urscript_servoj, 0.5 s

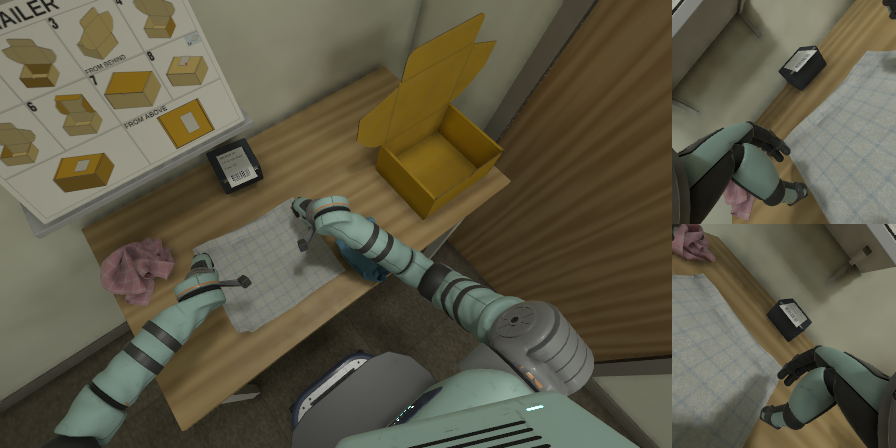R joints 31 16 -16 104 41 -106 62, 535 -163 89, 0 0 -100, 100 -2 0, 39, tips 13 14 105, 18 65 106, 3 66 105. L joints 69 43 -74 98 59 -78 96, 547 92 89, 1 0 -100, -100 10 -1, 40, tips 13 -13 104, 18 -65 105, 3 -66 105. Torso joints 261. Base. Camera 196 24 897, 32 -28 -91, -60 -80 3
servoj([0.5445, 0.2859, -0.2766, 1.8087, 0.7119, -1.8561, 1.0750]) # right
rq_move(131) # right
set_thumb([0.013, 0.014, 0.105]) # right
set_index([0.018, 0.065, 0.106]) # right
set_middle([0.003, 0.066, 0.105]) # right
servoj([1.2099, 0.7572, -1.2932, 1.7158, 1.0250, -1.3666, 1.6838]) # left
rq_move(130) # left
set_thumb([0.013, -0.013, 0.104]) # left
set_index([0.018, -0.065, 0.105]) # left
set_middle([0.003, -0.066, 0.105]) # left
set_torso([0.261])
set_base([0.000, 0.000, 0.0000])

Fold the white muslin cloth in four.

servoj([0.5238, 0.3068, -0.3248, 1.7046, 0.6271, -1.6688, 1.0246]) # right
rq_move(130) # right
set_thumb([0.013, 0.013, 0.105]) # right
set_index([0.018, 0.066, 0.105]) # right
set_middle([0.004, 0.066, 0.105]) # right
servoj([1.1506, 0.6945, -1.3104, 1.6215, 0.9249, -1.3231, 1.7072]) # left
rq_move(129) # left
set_index([0.018, -0.066, 0.105]) # left
set_middle([0.003, -0.065, 0.105]) # left
set_base([0.000, 0.000, 0.0001])
